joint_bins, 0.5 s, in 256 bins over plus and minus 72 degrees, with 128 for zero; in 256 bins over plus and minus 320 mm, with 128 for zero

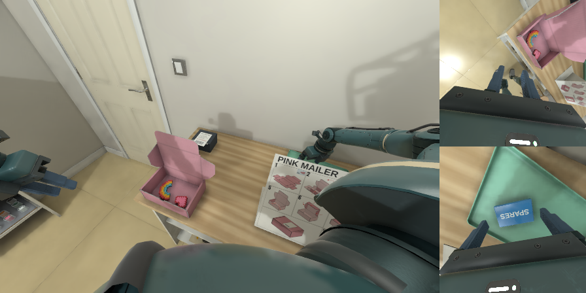R joints 51 81 -85 63 104 -48 -10, 370 -650 857, 17 -3 -98, -24 -97 -2, 110. L joints 76 63 -67 110 -87 83 -143, 458 238 1096, 15 -30 -94, -17 -95 27, 36. Torso joints 485. Base. Head -25 42. Camera 105 -36 1420, 67 -31 -67, -42 -91 0

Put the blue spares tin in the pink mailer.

128 128 128 127 129 128 127 255 128 128 128 128 128 128 128 83 128 128 128 128 128 128
